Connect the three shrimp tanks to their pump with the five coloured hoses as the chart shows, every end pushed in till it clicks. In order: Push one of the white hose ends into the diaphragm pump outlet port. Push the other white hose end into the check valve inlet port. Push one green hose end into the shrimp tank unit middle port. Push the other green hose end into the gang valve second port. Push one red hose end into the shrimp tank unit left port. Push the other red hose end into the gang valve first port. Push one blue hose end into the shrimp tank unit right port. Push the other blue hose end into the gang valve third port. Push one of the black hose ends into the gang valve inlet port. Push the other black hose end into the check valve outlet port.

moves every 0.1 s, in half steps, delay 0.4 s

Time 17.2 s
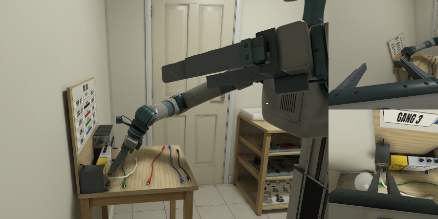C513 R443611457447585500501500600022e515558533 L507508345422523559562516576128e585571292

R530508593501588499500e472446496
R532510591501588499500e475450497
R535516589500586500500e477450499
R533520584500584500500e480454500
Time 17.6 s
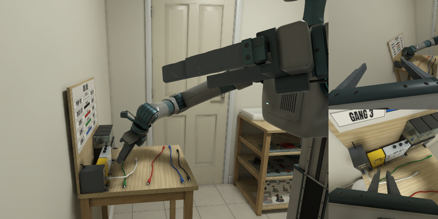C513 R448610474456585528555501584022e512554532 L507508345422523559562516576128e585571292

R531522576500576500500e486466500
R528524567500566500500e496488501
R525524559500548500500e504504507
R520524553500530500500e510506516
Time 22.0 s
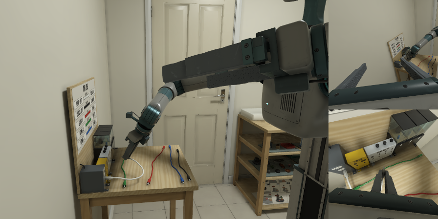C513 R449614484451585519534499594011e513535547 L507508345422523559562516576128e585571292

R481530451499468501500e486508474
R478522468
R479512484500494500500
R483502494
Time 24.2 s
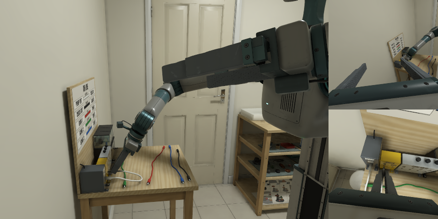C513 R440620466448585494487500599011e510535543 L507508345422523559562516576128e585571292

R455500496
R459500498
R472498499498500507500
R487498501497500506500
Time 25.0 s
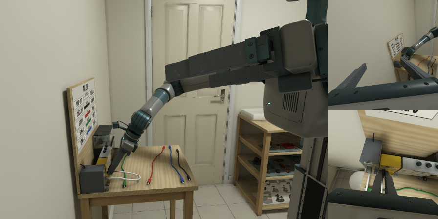C513 R436621466448585494487500599011e509535540 L507507345422523559562516576128e585571292

hold
hold
hold
R504496502500500500511
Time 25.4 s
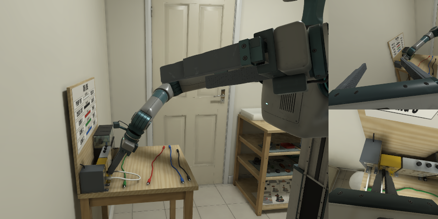C513 R436621466448585493487500599011e509534541 L506508345422523559562516577128e585571292

R503494500
R507484502
R513472505500502500500
R525450515500508500500
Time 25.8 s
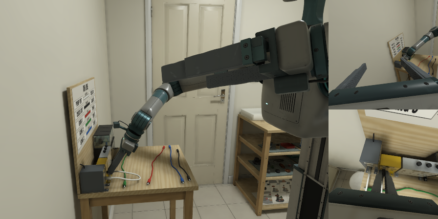C513 R436621466448585493487500599011e509534541 L506508345422523559562516577128e585571292

R535434531500520500500
R529444566500544500500e509480524
R520468600500566500500e508490517
R510490623499580499500e510498516
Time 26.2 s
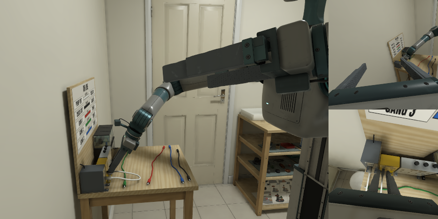C513 R438617466447585494488500599022e509533542 L507508345422523559562516576128e585571292

R507498632499584499500
R507500632501586499500
R508502630501588499500
R511504628501588499500
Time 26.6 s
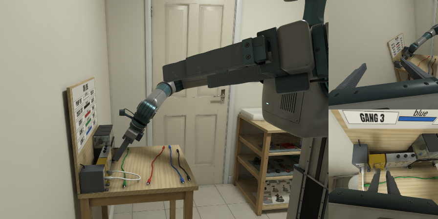C513 R442609481449585511522500597022e512530548 L507507345422523559562516576128e585571292

R512508626501588499500
R512514623500586500500e499508496
R513520618500584500500e499512493
R513526609500574500500e499514493
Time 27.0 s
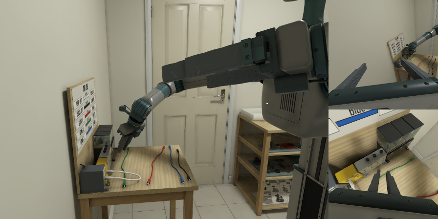C513 R443610504462586535569500573022e513532550 L507508345422523559562516576128e585571292

R512530596500562500500
R509530579500542500500
R507526562501524501500
R505520543
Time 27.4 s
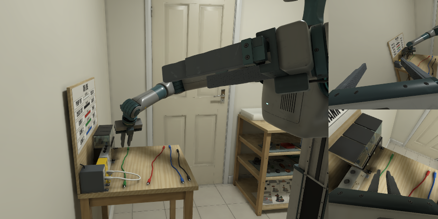C513 R444613525485586549595500530022e514534550 L507508345422523559562516576128e585571292

R502512526
R501504513500500500500
R501500507
hold
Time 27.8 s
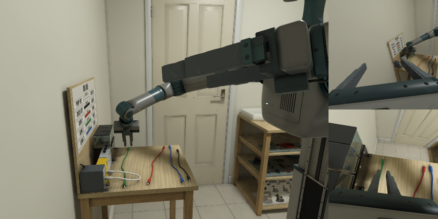C513 R445619537495586551599500511022e515536551 L507508345422523559562516576128e585571292

hold
hold
R497510520
R491524539
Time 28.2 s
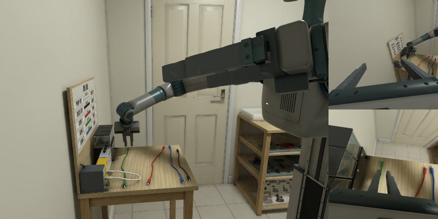C513 R445619539495586551599500510022e516536551 L507508345422523559562516576128e585571292

R484542556500498500500
R484550559
R490546545
R495536527
R501520510
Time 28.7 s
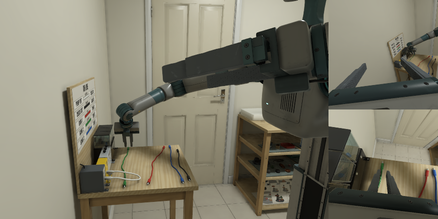C513 R444622543495586551599500510022e516537551 L507508345422523559562516576128e585571292

R503508503
hold
hold
hold
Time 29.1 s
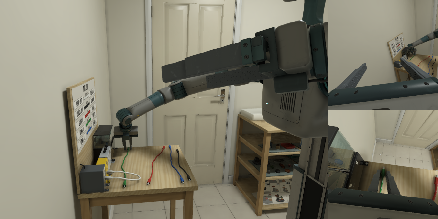C513 R442630550495586551599499511022e517540551 L506508345422523559562516576128e585571292

R501500501500500500478
hold
hold
hold
R503494503
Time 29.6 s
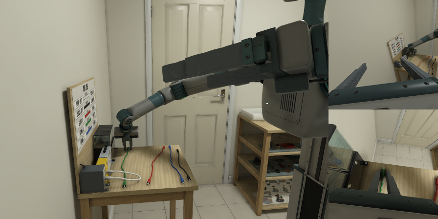C513 R442630550494586551599500512013e517541551 L507508345422523559562516576128e585571292

R503480503
R501454513500492500500
R499428525500478500500
R499410542500460500500
R497404549500442500500
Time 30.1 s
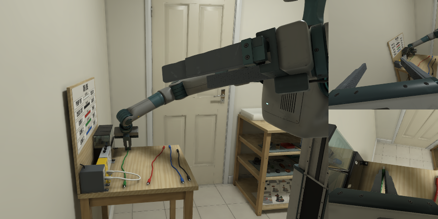C513 R442630550494586551599500512011e517541551 L507508345422523559562516576128e585571292

R496404554500428500500
R494408555500422500500
R493416545500420500500e584442583
R494428525500420500500e575450567
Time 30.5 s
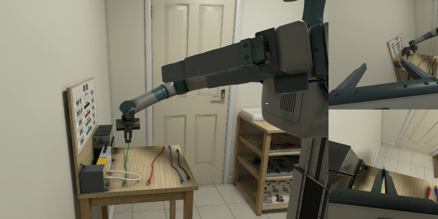C513 R441618555486586550596500527011e521535558 L506508345422523559562516576128e585571292

R493460490500420500500e558470547
R491506450500418500500e540494528
R492542422499418501500e520508512
R492562408499418501500
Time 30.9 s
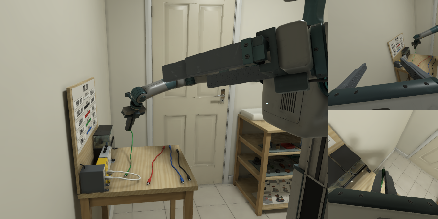C513 R440603564465586538573500568011e535524575 L507507346422523559562516576128e585571292

R494566409499424501500
R494564412500430500500
R491558426500446500500
R487552440500464500500
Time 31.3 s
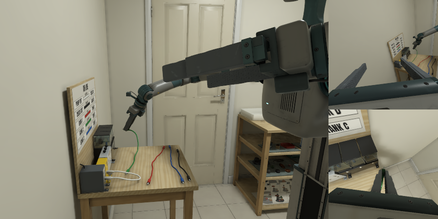C513 R438606553450586514526500596011e543522582 L507508345422523559562516576128e585571292

R483540459500480500500
R481528471
R479512484
R485502493
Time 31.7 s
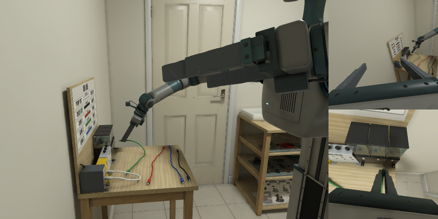C513 R437615541449586497493500600011e542525580 L507507346422523559562516576128e585571292

R490498498
hold
hold
hold
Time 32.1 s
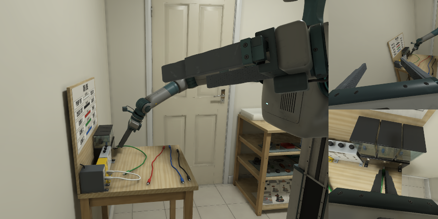C513 R432621536449586494487500599011e537528576 L506508345422523559562516576128e585571292

R499498499
R494498497
R490498496
R486496497
R482496498499500501500
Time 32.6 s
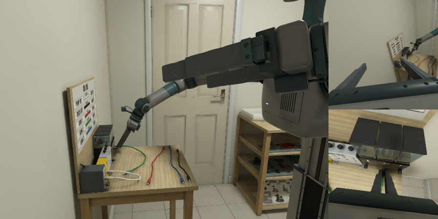C513 R432620536449586494487500599011e536528575 L507507345422523559562516576128e585571292

R475498497
R463498496500500506500e471506475
R451498495500500508500e467508471
R453500495
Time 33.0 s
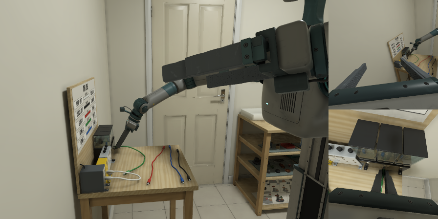C513 R430621536449586494488500599011e535529574 L507508345422523559562516576128e585571292

R458500496
R477498499
R493496501500500506500
R501496501
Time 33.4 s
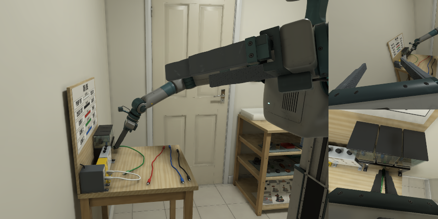C513 R428621535450586493487500599011e532529572 L508507345422523559563516576128e585571292

R507496502500500503500
R507496499
hold
hold
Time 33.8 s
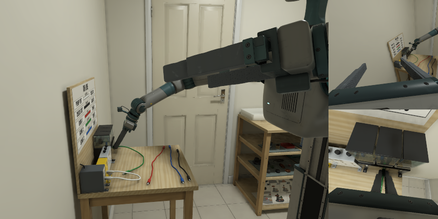C513 R427621535450586494487500599011e532529572 L506508345422523559562516577128e585571292

hold
hold
hold
hold
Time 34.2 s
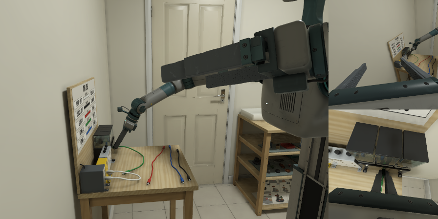C513 R427621535449586494487500599011e533529572 L506508345422523558562516577128e585571292

R504496499499500501511
R503494500
R507484502
R513472502
R526454498500496500500
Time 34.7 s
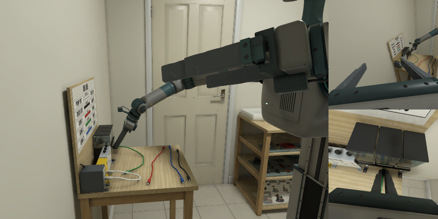C513 R427621535449586494487500599011e533529572 L506508346422523559562516576128e585571292

R541440488500492500500
R558446456500478500500
R571464415500466500500e521480519
R578486385501458499500e506490506
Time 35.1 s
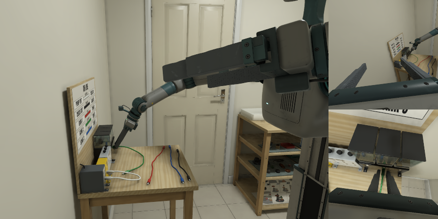C513 R428619536449586493488500599022e534528574 L507507345422523559562516576128e585571292

R580500372500454500500e500500500
R578514370499452499500e489506491
R575526376499454499500
R568532391499460499500
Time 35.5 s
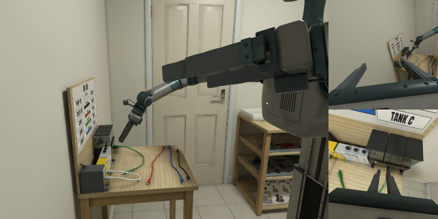C513 R439610526450586486474500596022e540523579 L507507346422523559562516576128e585571292

R558534407500468500500
R546532426500478500500
R535528447500486500500
R523518467
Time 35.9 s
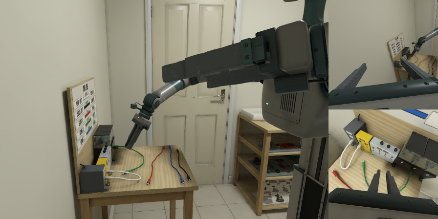C513 R452613504456586474448500586022e538525577 L506508345422523559562516576128e585571292

R516512479
R509504489
R506502494
hold
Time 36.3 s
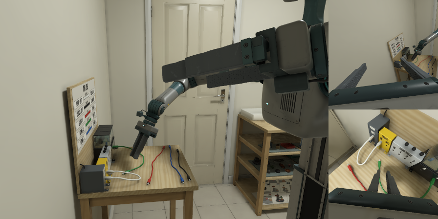C513 R459618493459586469438499579022e536528575 L507508345422523559562516576128e585571292

hold
hold
R485510487500496500500
R470522474500492500500
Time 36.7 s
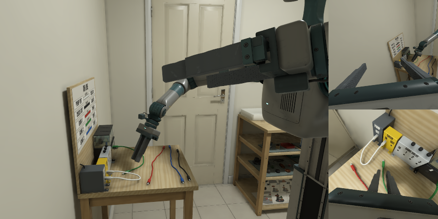C513 R461620490460586468437500578022e536530574 L507507345422523559562516576128e585571292

R457540461500488500500e450514453
R456548459500486500500e452522449
R467544468e461520457
R482534481
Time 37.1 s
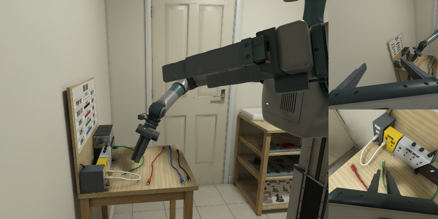C513 R459621489460586467436500577022e535530574 L507507345422523559562516576128e585571292

R496520493
hold
hold
hold
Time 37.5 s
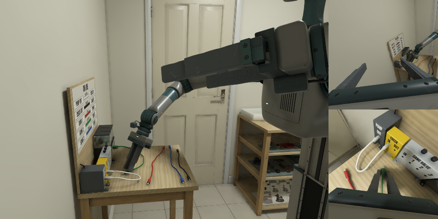C513 R452629482463586465431500572022e527533566 L506508345422523559562516577128e585571292

hold
R503502500500500500478
hold
hold
hold
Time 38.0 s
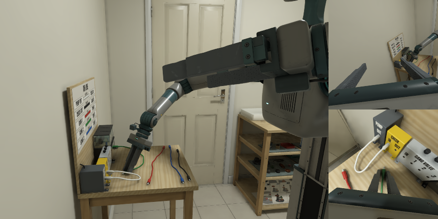C513 R452630482463586465431500572022e526535564 L507507345422523559562516576128e585571292

R500494503
R500480503
R496460510500510500500
R491438522500526500500
R482428539500546500500
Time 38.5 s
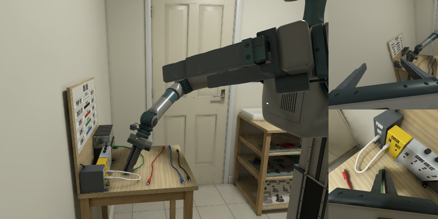C513 R452630482463586464431500572011e526535564 L507508345422523559562516576128e585571292

R473426559500560500500
R466446568500566500500e504488507
R461474573500566500500e497500497
R462502561501556501500e490512487
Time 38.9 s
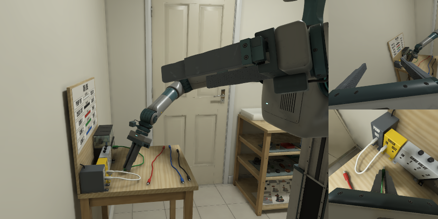C513 R450623484460586468438500578011e528532567 L506508345422523559562516576128e585571292

R465524544501542501500e486522480
R470528526501526501500
R471522513
R477510505
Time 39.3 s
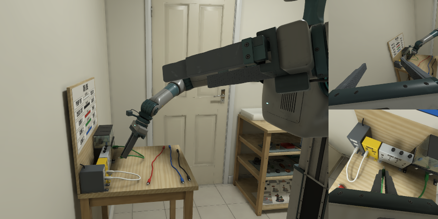C513 R444616496451586485472500596011e529532568 L507507345422523559562516576128e585571292

R484502501
R492500500
hold
hold
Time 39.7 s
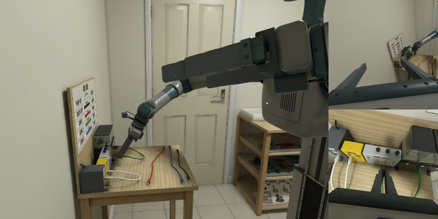C513 R438620500449586493487500599011e526534564 L506508345422523559562516576128e585571292

hold
R499498499
R494498497
R490496496
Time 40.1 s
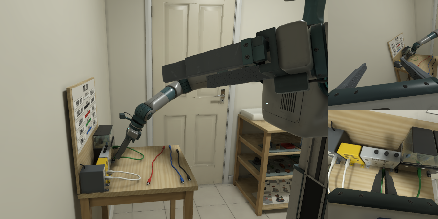C513 R436620500449586494487500599011e526535564 L507508345422523559562516576128e585571292

R487496495
R482498498
R476498498500500503500
R465498495498500504500
R455498493498500507500
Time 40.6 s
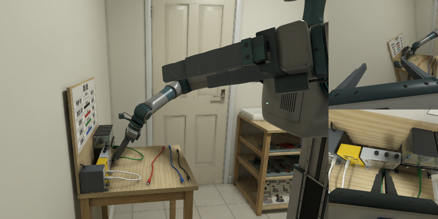C513 R435620500449586494487500599011e525535563 L507508345422523559562516576128e585571292

R456498495
R468498495
R480498500
R493496501500500506500
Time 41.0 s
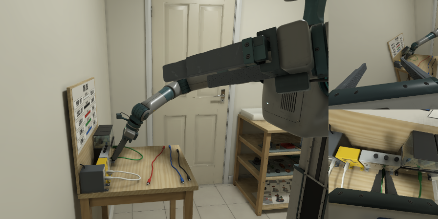C513 R432621500450586494487500599011e523535560 L507507346422523559562516576128e585571292

R501496501e505494509
R508496500500500503500
R508496500
hold
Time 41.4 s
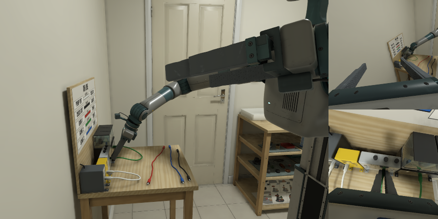C513 R432621500450586494487500599011e522536560 L508507345422523559563516576128e585571292

hold
R503496497499500501511
R503494497
R507484499
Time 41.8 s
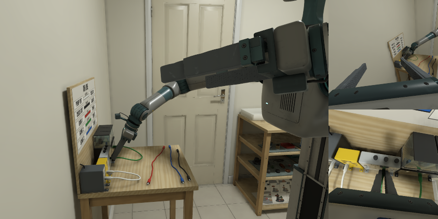C513 R432621500449586494487499599011e523534561 L506508345422523558562516577128e585571292

R514472503
R528452509500508500500
R543438517500518500500
R561444535500542503500
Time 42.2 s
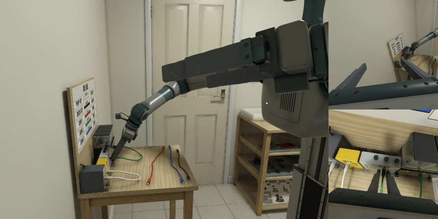C513 R432620499449586494488500599022e523535561 L507507345422523559562516577128e585571292

R575464553500562503500
R582484566501578504500e514508512
R582496571501584504500
R584500574503586503500
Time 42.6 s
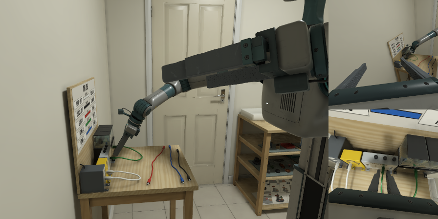C513 R436614501449586496492500600022e526532565 L506508345422523559562516576128e585571292

R584502574503586503500
R589502573503586503500
R590504572504586502500e497518491
R592506570504586502500
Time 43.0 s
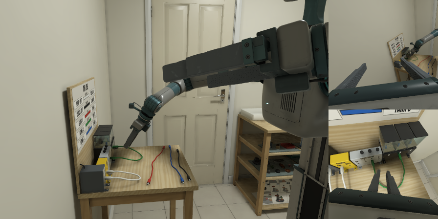C513 R449609511449584517533500594022e529532568 L507507345422523559562516576128e585571292

R592510567506584500500
R592516565506584500500
R589522562504582499500
R585528557504574499500
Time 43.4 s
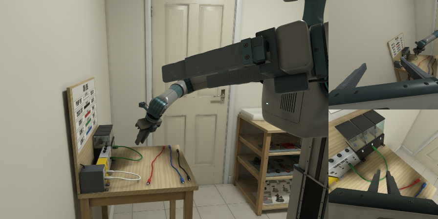C513 R466610525466583543579501561022e531536568 L507507345422523559562516576128e585571292

R577530551504564499500
R565530543504544499500
R551526534503526500500
R536520524e515498513
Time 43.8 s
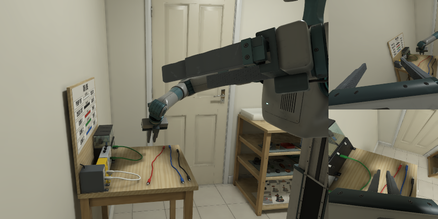C513 R479612535488582556598500521022e532540568 L507508345422523559562516576128e585571292

R524512516500504500500
R512506510
hold
hold
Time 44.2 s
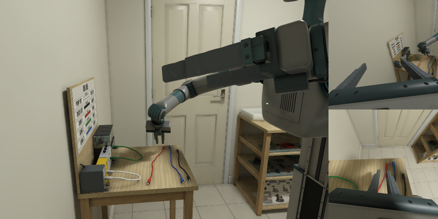C513 R491617543506581558600500491022e536543570 L507507345422523559562516576128e585571292

hold
R503498500
hold
hold
